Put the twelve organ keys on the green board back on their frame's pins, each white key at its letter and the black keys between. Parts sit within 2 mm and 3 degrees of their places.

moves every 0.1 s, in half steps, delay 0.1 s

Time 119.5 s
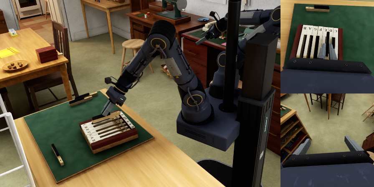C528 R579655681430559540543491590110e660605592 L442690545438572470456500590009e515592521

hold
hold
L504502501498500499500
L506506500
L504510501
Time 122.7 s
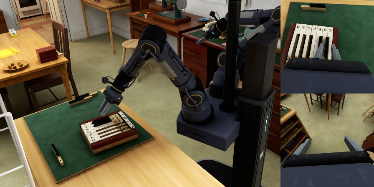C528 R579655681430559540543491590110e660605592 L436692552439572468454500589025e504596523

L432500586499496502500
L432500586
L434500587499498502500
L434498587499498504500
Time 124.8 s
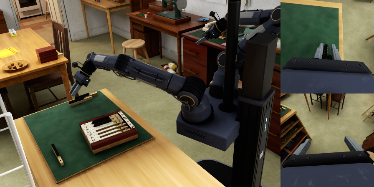C528 R579655681430559540543491590110e660605592 L388697613439570462447500585025e472642575

L496532493
L499530496
L501528498
L502518499
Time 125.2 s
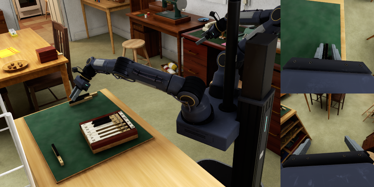C528 R579655681430559540543491590110e660605592 L387703612439570462447500585025e470645574

L502510499
hold
hold
L500498500500500500475
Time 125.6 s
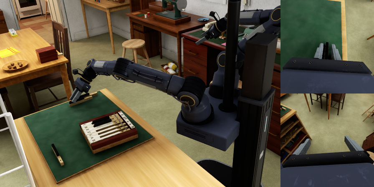C528 R579655681430559540543491590110e660605592 L387706612439570462447500585025e470646575

hold
hold
L502498499
hold
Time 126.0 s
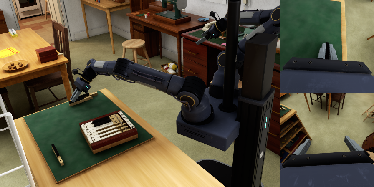C528 R579655681430559540543491590110e660605592 L387706612439570462447500585009e470646575

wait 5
L502498499
hold
hold
L502498499
hold
L502494499
L502478499
L503458497
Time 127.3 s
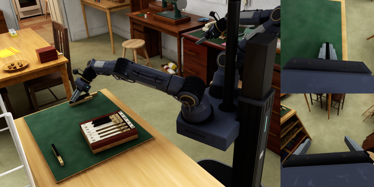C528 R579655681430559540543491590110e660605592 L387705612439570462447500585008e470646574

L507436490
L515422477
L528426454500502500500
L541446433500502500500
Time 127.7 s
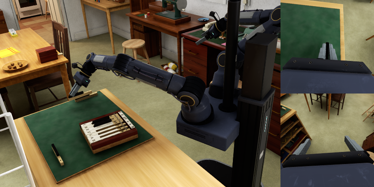C528 R579655681430559540543491590110e660605592 L389694610439570462447500585008e471638571

L552470415500502500500
L559490409500502500500
L560498403500504500500
L562500404
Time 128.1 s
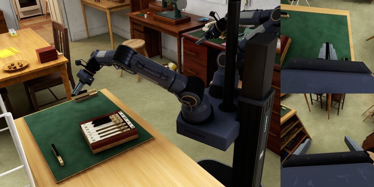C528 R579655681430559540543491590110e660605592 L399686594438569464449499586008e475622552

L562500404501502498500
L563500402501502498500
L563498402500504500500
L560498405
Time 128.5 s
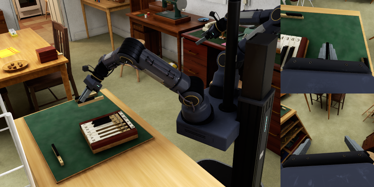C528 R579655681430559540543491590110e660605592 L411686574437569466452499587008e485609535

L561500401500502500500e572454442
L562500404501504498500
L562498406
L562498406500502500500
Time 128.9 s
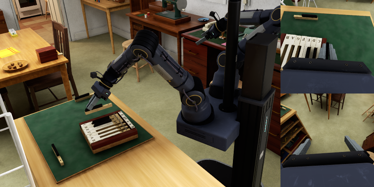C528 R579655681430559540543491590110e660605592 L424686554436569467454499589008e500599523

L554504416500502500500
L545510426498502499500
L533514447498502499500
L520512466500502500500
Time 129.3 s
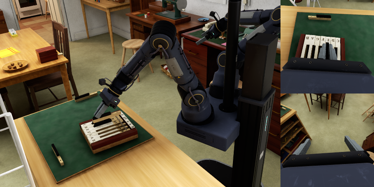C528 R579655681430559540543491590110e660605592 L435687535435569468456499590008e517591520

L511508484
hold
hold
hold
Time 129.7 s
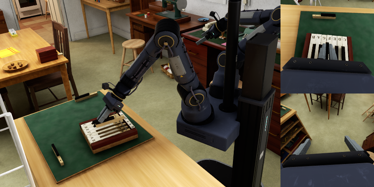C528 R579655681430559540543491590110e660605592 L438689531435569469456499590008e519590520

hold
hold
L498498501
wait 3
L502502501
L501506502498500499500
